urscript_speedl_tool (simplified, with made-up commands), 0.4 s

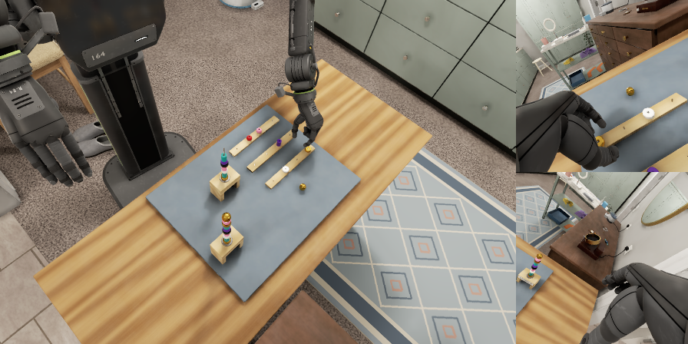R -247 444 282, 0 100 0, 61 0 -79, 81, tips 13 -10 103, 18 89 104, 3 90 105, -11 90 102, -24 88 86. L 182 819 583, -22 95 -22, -72 0 70, 17, tips 13 -19 104, 13 -60 105, 5 -36 62, -8 -33 55, -18 -33 50. Base. Camera 892, 6 87 50, 100 -7 0

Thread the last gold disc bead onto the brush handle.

right: speedl(in_tool([0.001, 0.000, 0.000, 0.00, 0.00, 0.00]), a=5)
right: rq_move(0)
right: set_thumb([0.000, 0.000, 0.000])
right: set_index([0.000, 0.000, 0.000])
right: set_middle([0.000, 0.000, 0.000])
right: set_ring([0.000, 0.000, 0.000])
right: set_little([0.000, 0.000, 0.000])
left: speedl(in_tool([-0.026, -0.007, 0.006, 0.00, 0.00, 0.00]), a=5)
left: rq_move(200)
left: set_thumb([0.000, 0.000, 0.000])
left: set_index([0.000, 0.000, 0.000])
left: set_middle([0.000, 0.000, 0.000])
left: set_ring([0.000, 0.000, 0.000])
left: set_little([0.000, 0.000, 0.000])
set_base([0.000, 0.000, 0.000])
